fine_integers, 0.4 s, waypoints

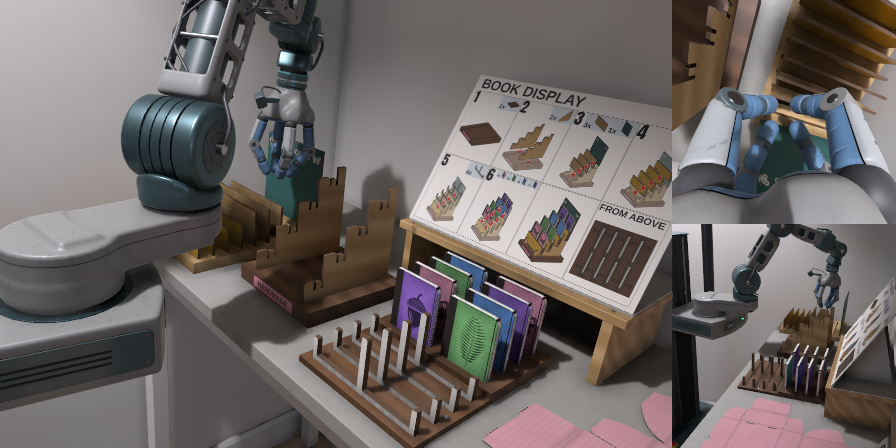R 494 312 171, -12 -2 -99, 25 97 -5, 27, tips 0 -23 157, 23 0 158, 0 23 157, -23 0 158. Base. Camera 2 -690 492, 50 79 -36, 86 -51 8
49430,31154,17122,-3882,-29951,491,2689,0,-2311,15750,2317,0,15758,0,2279,15728,-2270,0,15756,0,0,0

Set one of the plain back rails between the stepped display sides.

48233,38661,11266,-8914,-28468,1182,2739,0,-2332,15758,2299,0,15705,0,2276,15732,-2274,0,15761,4,0,-3
